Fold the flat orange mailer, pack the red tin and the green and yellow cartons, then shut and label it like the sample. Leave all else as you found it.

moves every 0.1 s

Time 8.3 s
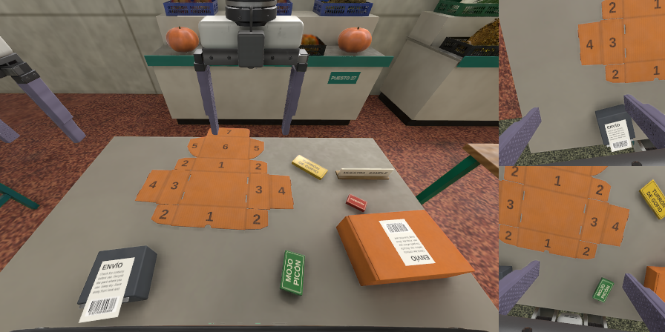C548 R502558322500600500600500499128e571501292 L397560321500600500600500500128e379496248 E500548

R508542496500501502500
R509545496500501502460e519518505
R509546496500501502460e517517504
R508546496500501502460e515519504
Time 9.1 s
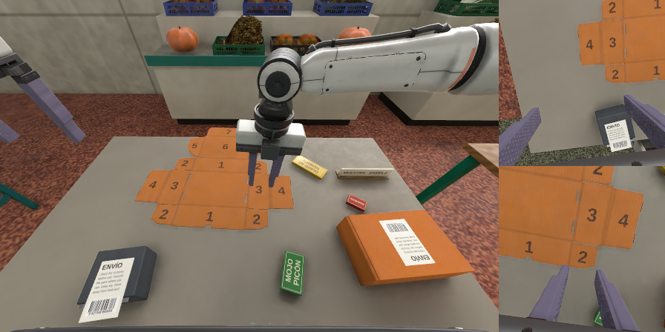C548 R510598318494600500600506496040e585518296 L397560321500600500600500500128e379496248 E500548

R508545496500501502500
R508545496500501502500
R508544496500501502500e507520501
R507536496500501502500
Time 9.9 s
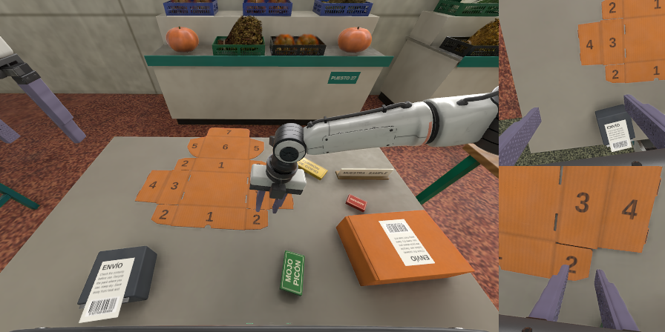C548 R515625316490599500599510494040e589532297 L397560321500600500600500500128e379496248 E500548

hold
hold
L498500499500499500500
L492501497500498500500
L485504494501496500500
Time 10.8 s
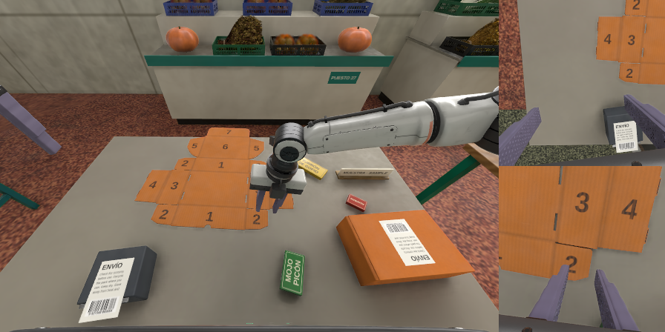C548 R514625316490599500599510494040e589532297 L382565313501600501599499515128e373502239 E500548

L471525479500490498500e484527478
L476531479499491497500e485531480
L483538480498492496500e486537483
L493542484497494495500
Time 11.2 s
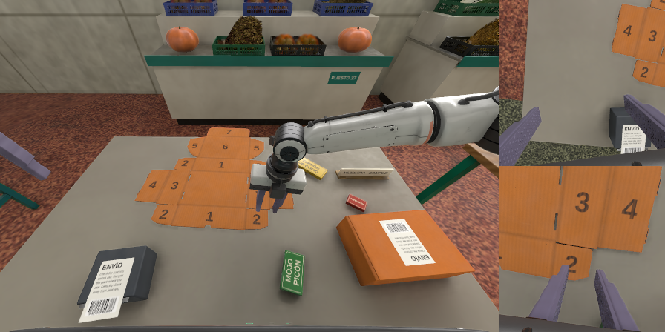C548 R515625316490599500599510494040e590532297 L373580305507600500596493528128e366517230 E500548

L503545489497496495500e491542494
L512546494498499496500e493547499
L523545501498502496500
L532541508498504496500e500544514
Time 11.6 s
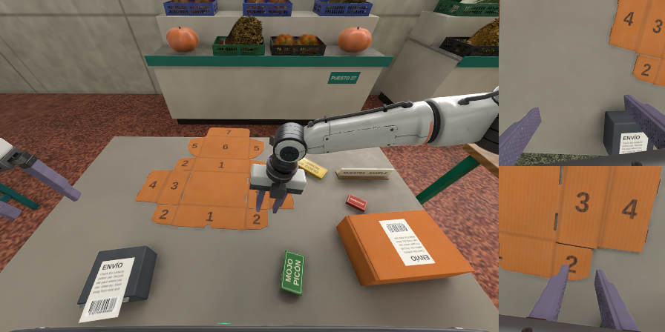C548 R515625316490599500599510494040e590532297 L380600304514599497595487528128e364537230 E500548

L539538512499506496500e504540519
L543529517500508498500e507535525
L545524518501510499500e510530529
L545517520502510500500e511524529
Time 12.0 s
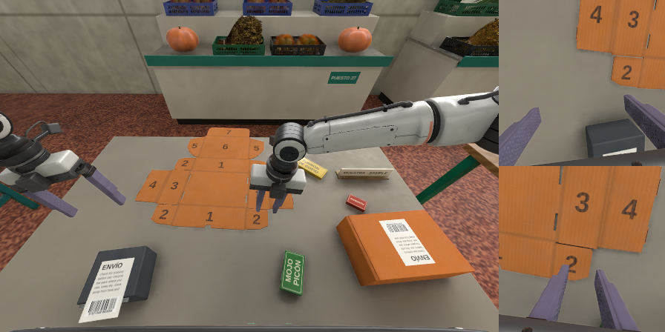C548 R515625316490599500599510494040e589532297 L400613311516599495598484515128e367553241 E500548

L543512519503510501500e512518529
L539506518503510502500e513513529
L535503516503509502500e512509525
L529501514504508502500e511507521
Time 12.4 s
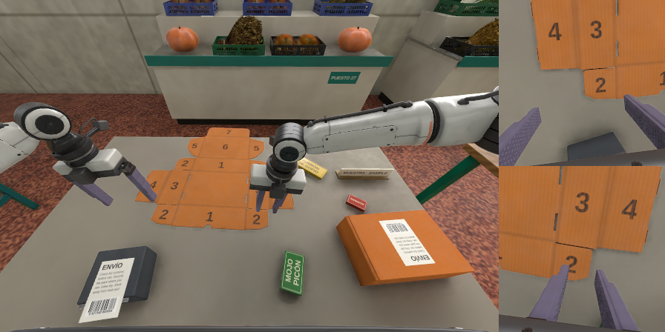C548 R515625316490599500599510494040e589532297 L416615318513599497599487500128e372560254 E500548

L522500511503506502500e508503516
L515499507502504501500e505501510
L508499504502503501500e503500506
L504500501
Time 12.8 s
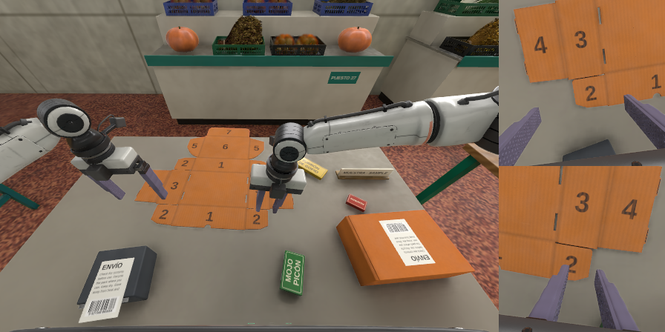C548 R515625316490599500599510494040e589532297 L422615321510600500599490494128e375561259 E500548

hold
hold
hold
R500509500 L499510500500500499460
R500519500501501500500 L499521500499500499460
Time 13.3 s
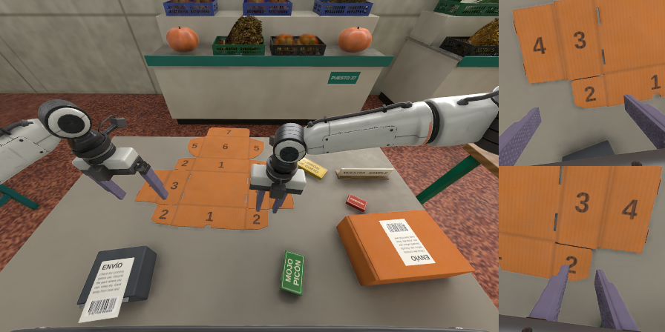C548 R515626316490599500599510494040e589533297 L422617321511599500599489494128e375561259 E500548

R500528501 L500531499499500500460
R500531501e495514503 L500536500
R500527500 L500538500501499500460
R500518500 L500536499500499500460
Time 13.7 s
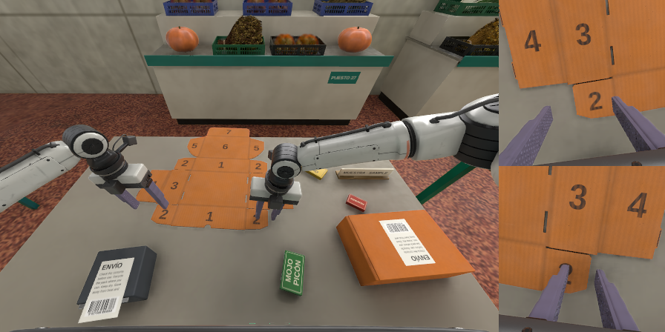C548 R515639316490599501599510494040e587539298 L422632321511599499599489494084e376566257 E500548

R501509500 L500529499500500500460
L500520500501500500477
L500510501
L500505500500500500500
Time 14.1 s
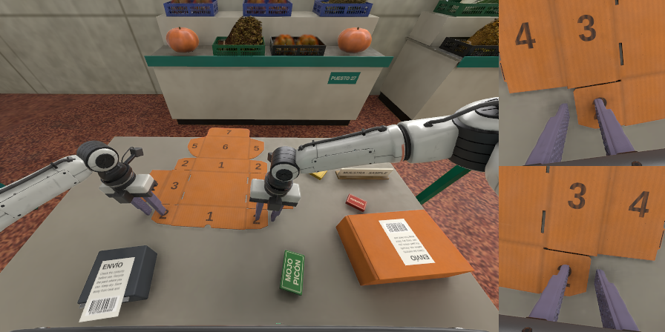C548 R514640316490599501599510494040e586540299 L422640321510599500599490495040e377569257 E500548

hold
hold
R492504500 L508504500
R486502501 L514502500
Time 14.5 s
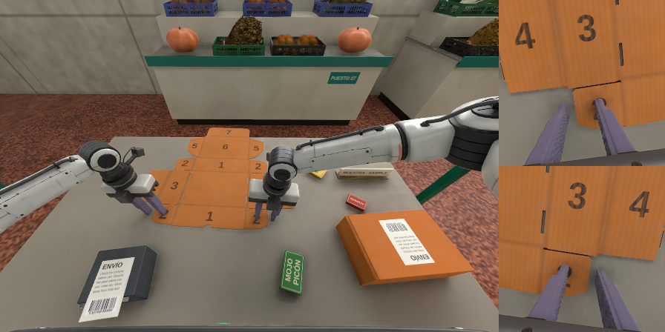C548 R513640316491600501599509493040e585540299 L423640321509600500599491495040e377569258 E500548

R485501501 L515501499
R491500500 L509500499
R495497500 L507497499
R494493500 L507493499
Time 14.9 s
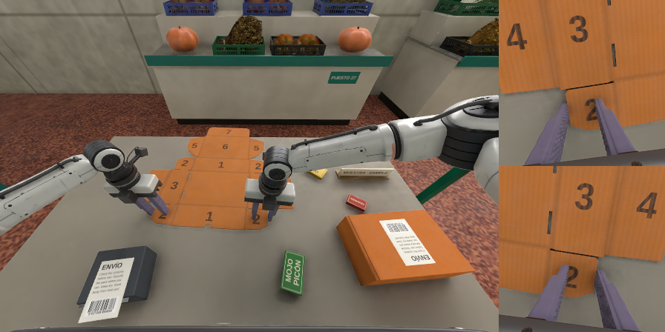C548 R512639316492600501599508493041e583540299 L425639321509600499599491495040e378569258 E500548

R492487500 L508487500
R490482500 L510483500
R486478500 L514479499
R484479501500499504500e499488500 L516480499500501496500
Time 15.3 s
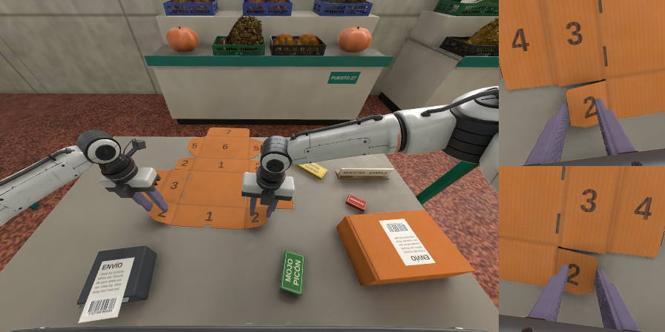C548 R510632316492600501599508494041e583537300 L427631321509600500599491495041e378568259 E500548

R495492500501499509500 L506494500499501491500
R507506499501500513500 L493508500499500487500
R509509499500500510500 L492509500500500490500
hold
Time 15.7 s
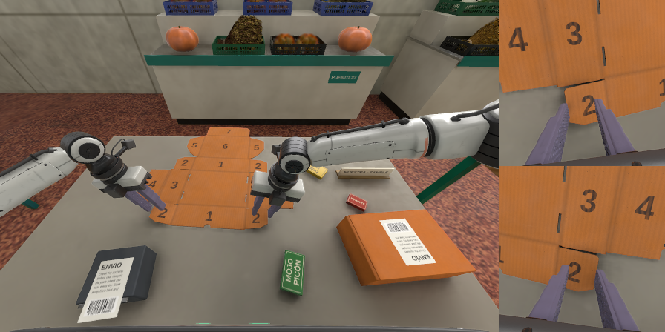C548 R512632316479598502598521494040e592537296 L425632321521598499598479494040e375566255 E500548

hold
hold
R502513500 L497512501
R503523500 L495523501e502503499
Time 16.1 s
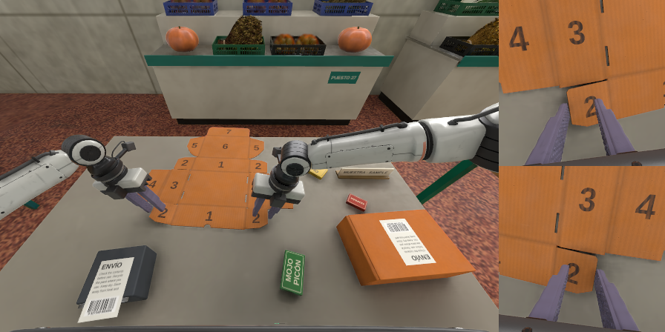C548 R512636316479598501598521494040e592539296 L424636321522598499597478494040e375567255 E500548

R498517500 L500517500
R493504501 L506504500
R491495501 L509495499
R492488501 L508489500499500500500
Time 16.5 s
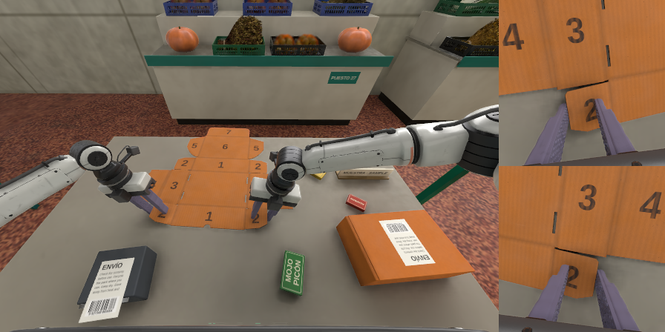C548 R511638316480598501598520494041e590541297 L425637321520598499598480495040e376568255 E500548

R487482501 L512483499
R483479501 L518480499
R476478501 L524480499
R470480501 L530481499
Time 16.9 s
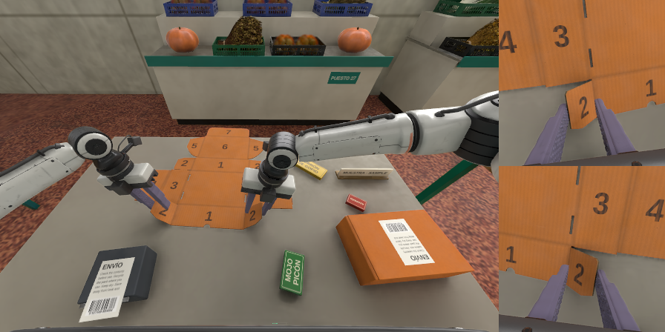C548 R504628317481598501598519494041e587537299 L431628321520598499598480495040e377567259 E500548

R464484502e475492507 L536485498
R464488502 L535488498500500498500
R465494502501501505500 L534494498500500495500
R467504502501500509500 L534503498500500492500
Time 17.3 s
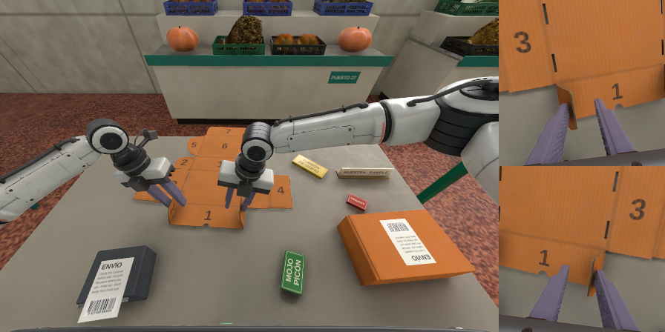C548 R489624317476597502597524494040e576535301 L447624320525597498597475495040e382569264 E500548

R471514502501500511500 L530514499499500489500
R476520502501500512500 L525520499499500488500
R482523501501500512500 L517523499500500488500
R489523501501500511500 L511523499500500489500
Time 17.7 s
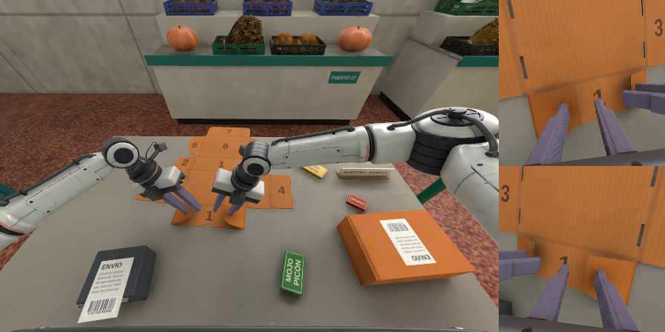C548 R479633318460592503591540494040e575545301 L457633319541591497591459495040e384575262 E500548

R496515500501500507500 L504515500500500494500
R500503500500500501500 L500503500500500499500
R505491500499500494500e493484503 L495490500500500505500
R513477499499500488500 L488477501500500511500
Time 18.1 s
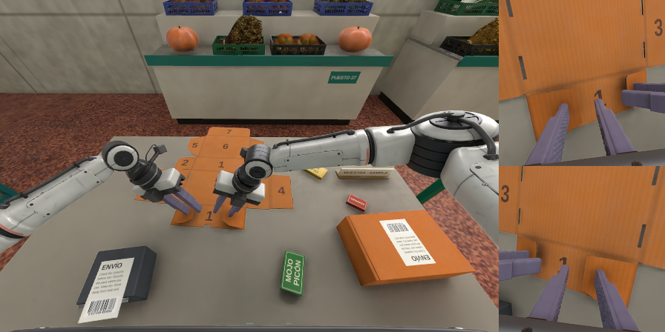C548 R481632318462592503592538494040e576546300 L455632319539592497592461495040e384576260 E500548

R522467498499500486500 L478468501501500515500
R530467498499500486500 L471467502501500515500
R538469502502501489500 L463469506503500510500
R542472507505501494500 L459473512504499505500
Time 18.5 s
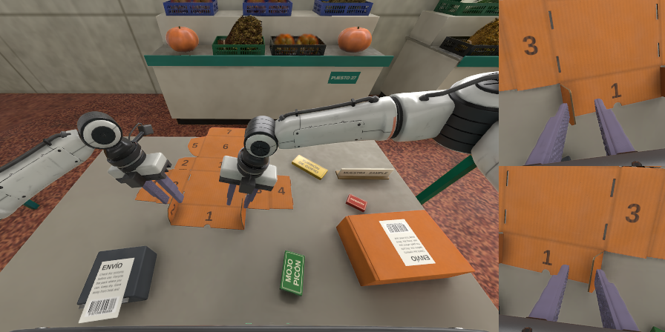C548 R495618318479598505597522494040e578533300 L441618321522598501597478494040e381568264 E500548

R537484523506501496500e525483492 L466485527504499503500
R529498540505501496500e511493496 L476498543505499503500
R521508551505501496500 L484509552505500503500
R518512553505501497500 L489512554505500503500
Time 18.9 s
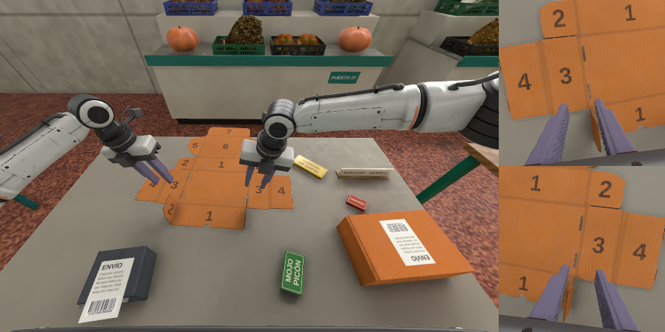C548 R507617336484598513598517494040e585530298 L431618340518598508598482494040e383566268 E500548

R516513552506501497500 L492513554505499503500
R516512552506501497500e488509504 L492514554505499503500e525498527
R515512553506501497500e484510504 L491514555506499502500e526495527
R514513553506501497500e483514504 L491515555506499502500
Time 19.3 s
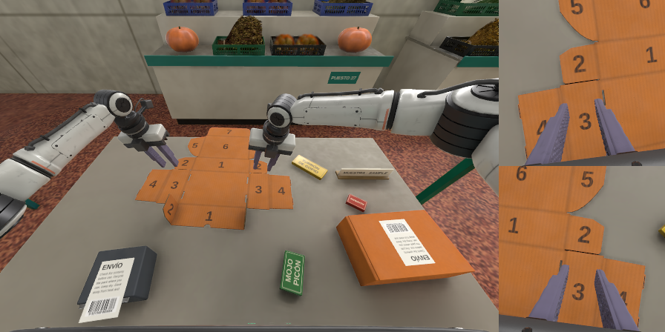C548 R514623359488597521599513494040e580535300 L427624364515598514599486494040e394565281 E500548

R514522547506501497500 L492522550506499503500
R512529540505501498500 L494529542505499503500
R506530524504500499500 L496531525
R501526509 L499527510
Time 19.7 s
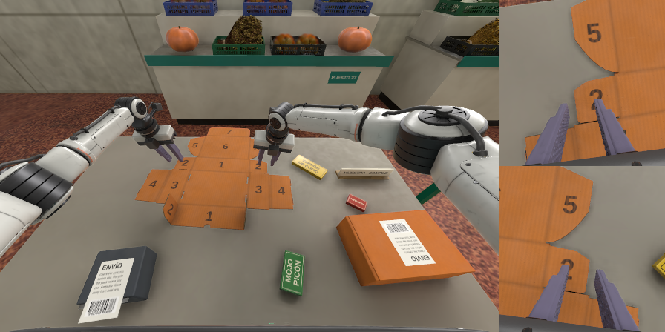C548 R518635373491596526599511494040e571545301 L425635378513598518599488494040e409564290 E500548

R499515501 L499516502502500501500
R499505500 L500506500
hold
hold
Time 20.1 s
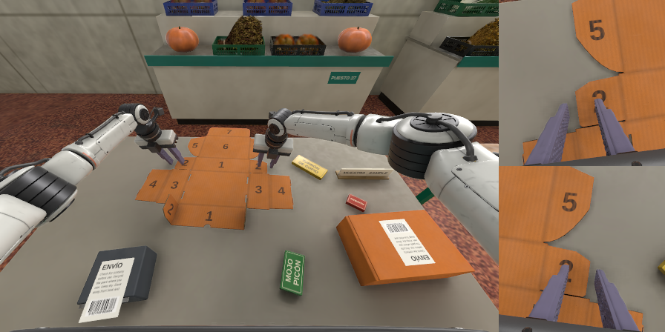C548 R518637373491596527599511494040e570547301 L425638378512597520599489494040e410566290 E500548

R498504500500501499500 L504503502
R495508501499501499500 L507506504
R491506501 L510505503500501501500
R489502501 L512502501
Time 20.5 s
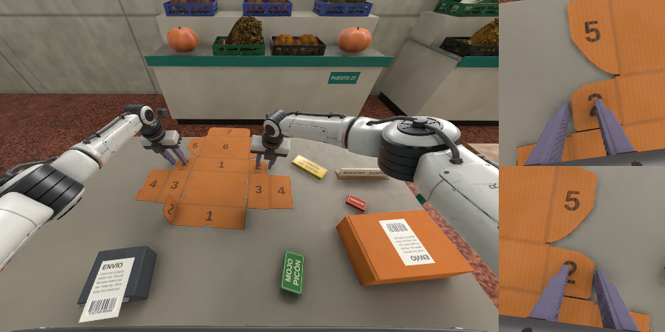C548 R516639374493596526599510493040e567549302 L428639379511597520599490493040e412566292 E500548

R491501500 L510501500
R494500500 L506499500
R494497500 L506497500
R493493500e499492501 L506493500
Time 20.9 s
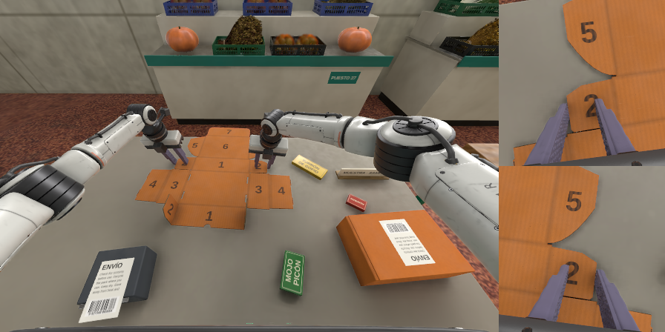C548 R515639374494596526599508493041e565549301 L428639379510598520599491494040e412566291 E500548

R492487500e499490502 L508487500
R489483500 L510483500
R485479499 L515480500
R484480499500500503500 L516481500500500497500
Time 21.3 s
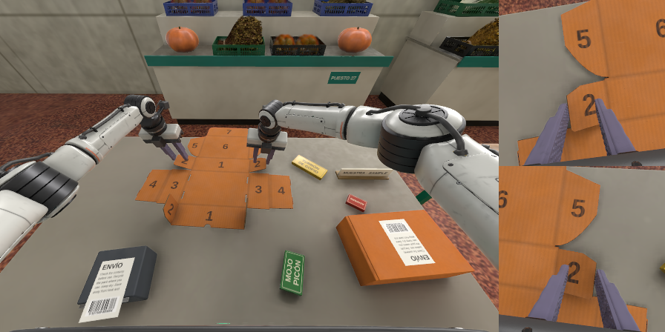C548 R513631374494596526599508492041e565545302 L430631379509598520599492494041e411564292 E500548

R494493499501500508500 L505494501500500491500
R507509498501499513500 L493508501499500487500
R509511498500499510500 L491510501499500491500
hold
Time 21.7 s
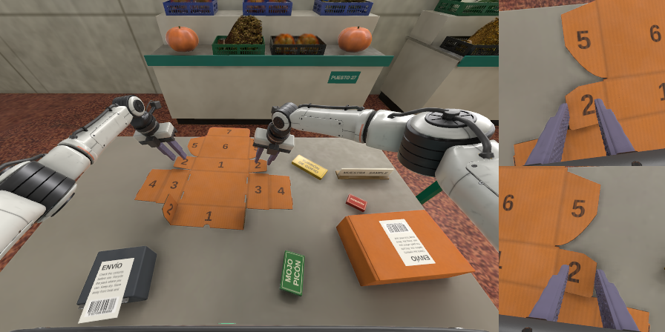C548 R515632373482595527598520493040e574546301 L429632379521596519598480494040e410564291 E500548

L498500500501500499500
L499500500
hold
hold
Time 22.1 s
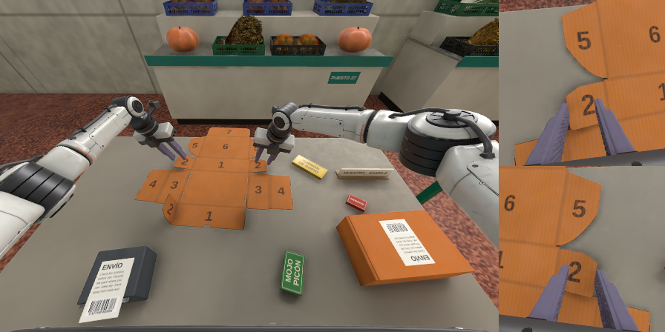C548 R515632373482595527598520493040e574546301 L429632379522596520598479494040e410564291 E500548

hold
R502512500 L497513500
R503523500 L495523500
R498518500 L500517500
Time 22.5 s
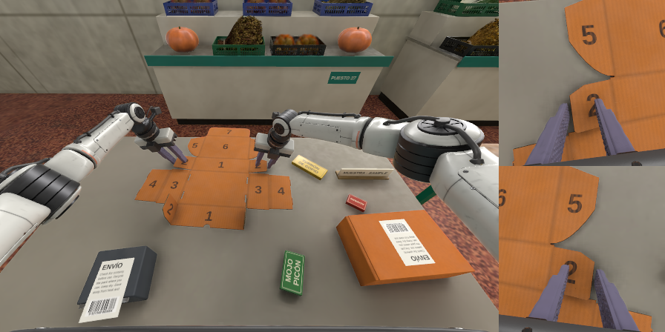C548 R516638373482595527598520493040e573549301 L427638379522596519598479494040e411566291 E500548

R493504501 L507503500
R491494500 L509494500
R492488501 L508489500
R487482501e495489502 L512483500
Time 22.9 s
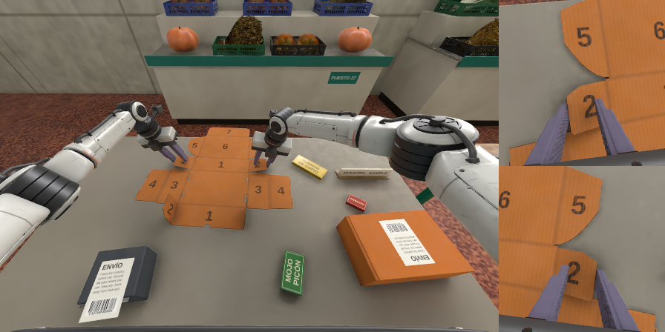C548 R514635374483595527598519493041e572549301 L430635379520596520598480494040e411566291 E500548

R482480500e492487502 L517480499
R476479501e487490502 L524480499
R470481501500500502500e480492503 L529482498
R464484502 L535485498
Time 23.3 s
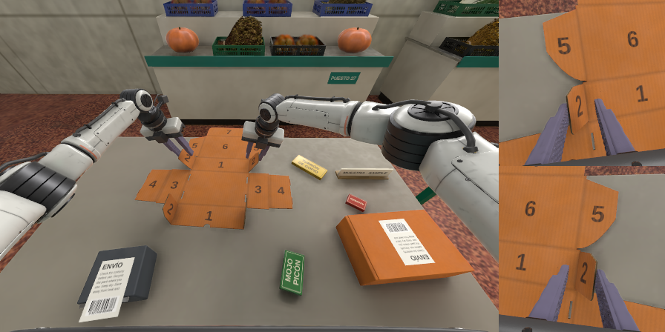C548 R504626374483595527598520493040e566543302 L439626379521596520598480494040e410564291 E500548

R464489502 L535489498499501498500e507496505
R465495502501500504500 L535495498499500496500
R467503503501500508500 L534503498500500492500
R471514503501500511500 L529514498500500489500
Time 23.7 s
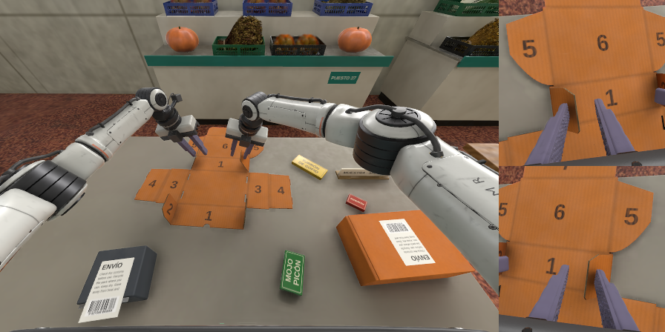C548 R489625375476593527596527493040e555545302 L454625377528594519596472494040e414565293 E500548

R476520502501500512500 L524520499499500488500
R483524501501500512500 L517524499499500488500
R490524501501500511500 L510524499500500489500
R496516501501500506500 L504516499500500494500
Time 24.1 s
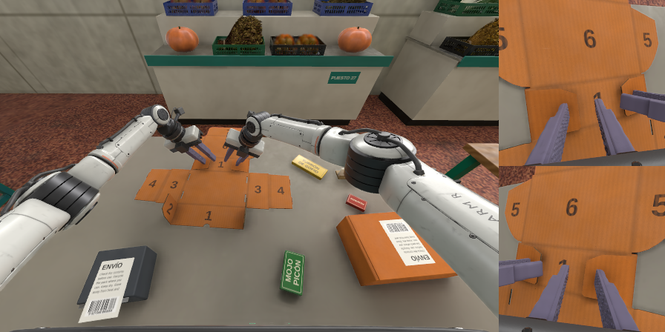C548 R483635376461587529590543493040e554555300 L460634377544588519590457494040e417571291 E500548

R500503501 L500504500
R505490500499500495500 L495491500499500506500
R512476499499500488500e497473505 L488476501500500512500
R521467499499500485500e499466504 L478466502501500514500
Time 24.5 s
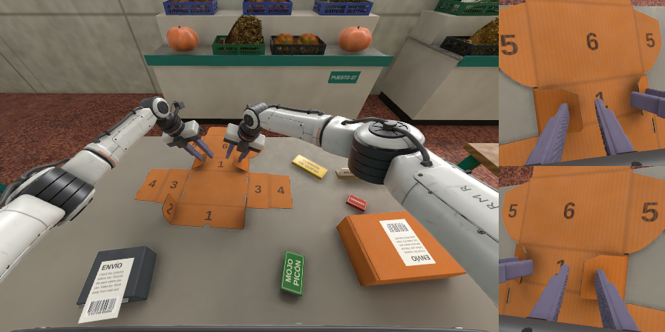C548 R487628375471591528594533493040e555550301 L457628377533592519594467494040e416568292 E500548

R528466497499500486500e504468505 L471466501501500514500
R535471496497499490500 L465471501499500511500
R539475494494499495500 L461475499496501506500
R541485486493499497500 L458485492495501503500
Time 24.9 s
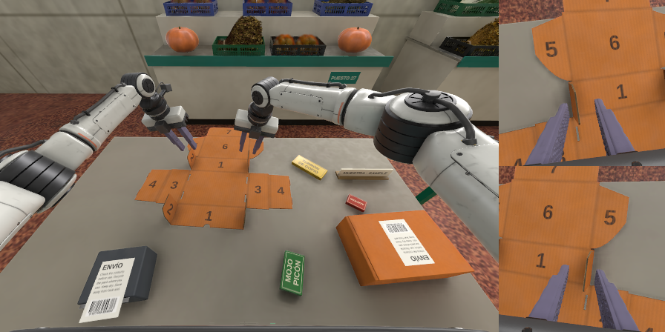C548 R502616373482596523598520493040e561540302 L441616377521597516598480494040e412560293 E500548

R540495478493499497500 L458495484495501503500
R537506472493499497500 L459506477495501503500
R535513469493499498500 L461512474495501503500
R534516467493499498500 L462516473495501503500
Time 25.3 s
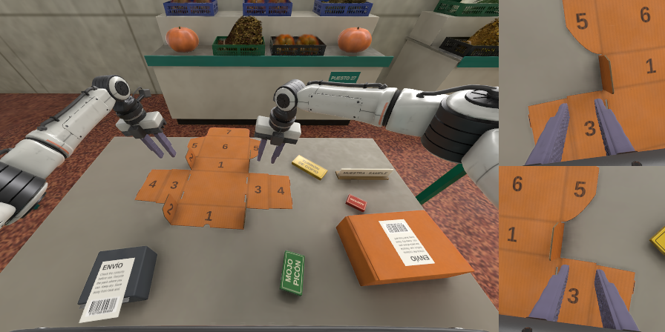C548 R519619360486598513598516492040e579538301 L423619367516598508599484494040e402560288 E500548

R534515467494499498500 L462515473495501503500
R534515468494499498500e529495490 L462515473495501503500e478502483
R533517469493499497500 L463517474496501503500
R528524473494499498500 L468524478496500503500
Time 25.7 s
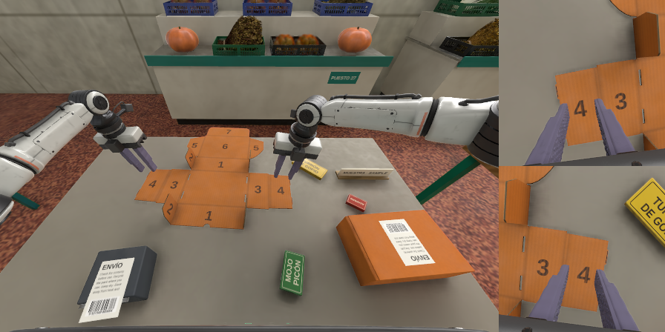C548 R533626347489599504599512493040e593537296 L406626355512599502599488493040e392562280 E500548

R523532478495499498500 L475531482496500502500
R514531488 L486530490
R504524496 L495524497
R501513499 L499514500
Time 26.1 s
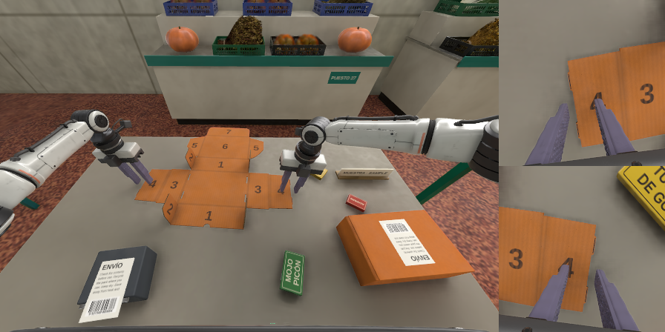C548 R538638342490599501599510493040e597543294 L401638352511599499599489493040e391566277 E500548

R500504500
hold
hold
R497504501 L501504499
R495507502499500501500 L503507499500500501500
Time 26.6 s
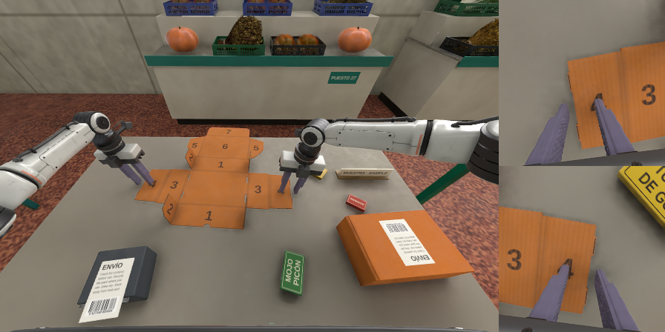C548 R537639342490599501599510493040e596544294 L401639352511599499599489494040e391567277 E500548

R491506502 L507506499
R488502502 L511502499
R488501502 L510501499
R493500501 L505500500
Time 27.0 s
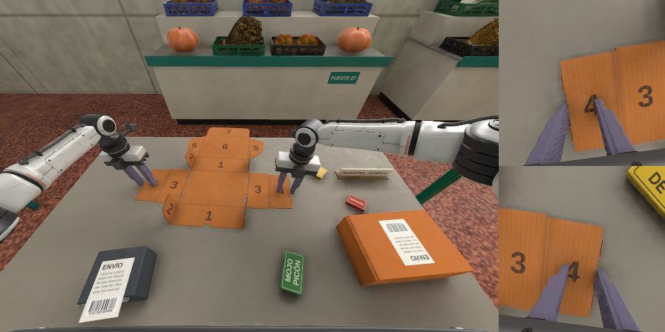C548 R535640343491600500599509492041e593545296 L404640351509600499599491494040e392568277 E500548

R493497501 L505497500
R493493500e501494500 L506493500
R492487500e500490501 L507487501
R489481501 L511482501
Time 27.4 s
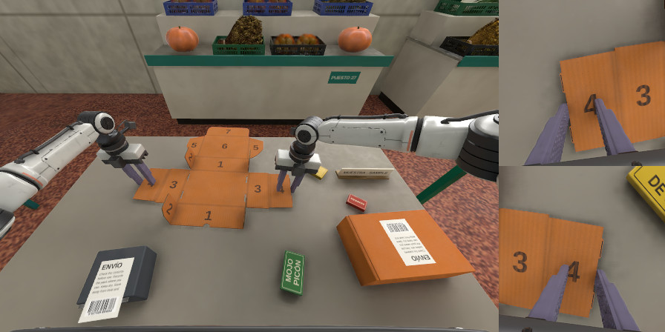C548 R535637343491600500599509493041e593542296 L404637351508600499600492494040e391567277 E500548

R482474501 L518475500
R479473501501499503500 L521474499500501496500
R491488500501499509500 L509490500500501491500
R506506499501500513500 L493508501499501487500
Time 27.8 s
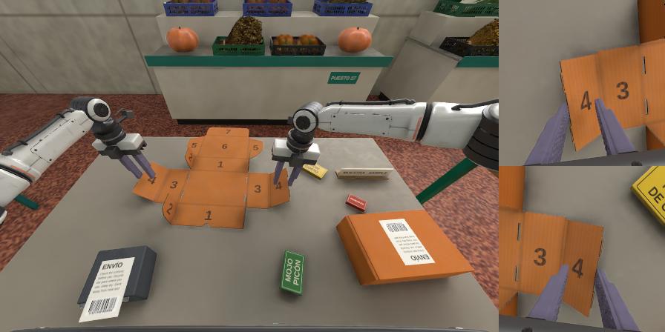C548 R531628343488599501599512493040e594539296 L407628351512599500599488494040e390564277 E500548

R510510499500500510500 L491510501499501490500
hold
hold
L499500501
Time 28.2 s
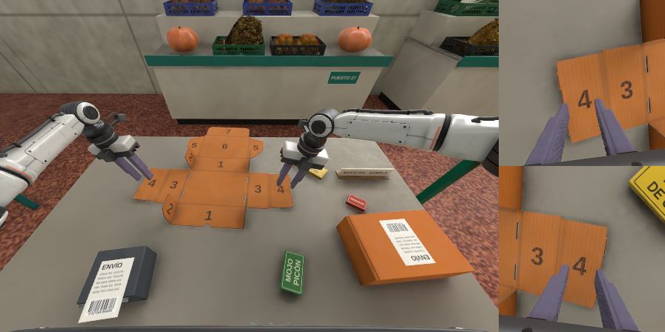C548 R534630343479598501598521493040e600542293 L405630351520598498598480493040e390565277 E500548

hold
hold
R504516500 L495516500
R506530500 L492529499500499500500e503506499
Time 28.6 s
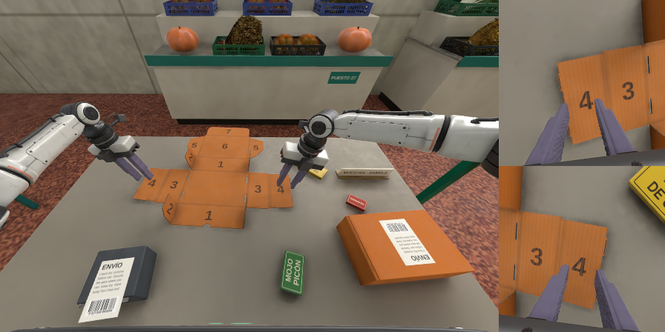C548 R534633343479598501598521493040e600543293 L404633351520598499598480493040e391566277 E500548

R501523500 L499523499
R494505501 L506506500
R491494501 L508494499
R490488501 L510488499
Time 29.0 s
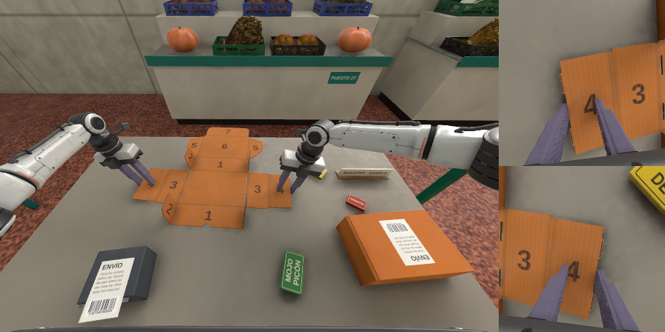C548 R535638343480598500598520493041e598546293 L404638351519598499598481494040e391567277 E500548

R485481501 L514483500
R480478501e494488504 L520480500
R472479501e489488506 L527482499
R466484501501499502488 L532487499500501498489
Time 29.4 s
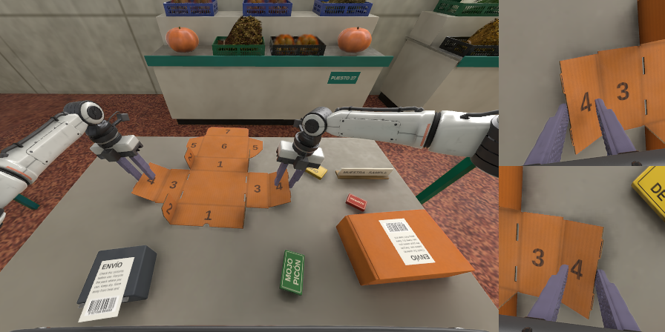C548 R531630344483598501598517493042e595541295 L407629351517599499598483495041e389565277 E500548

R468492501500499499500 L529496499500501501500
R475503501500500496500 L521506500500501505500
R489503502500501492500 L508503500500500509500
R491499500500500492500 L507499499501500510500
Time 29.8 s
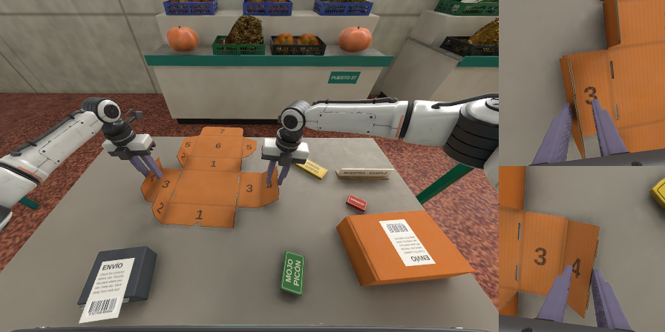C548 R523628344492600500599508493030e585539299 L416628350508600499599492494030e391565278 E500548

R494499500500500495500 L505499500501500506500
L502500500
hold
R499500500500500501470 L501500500500500499470
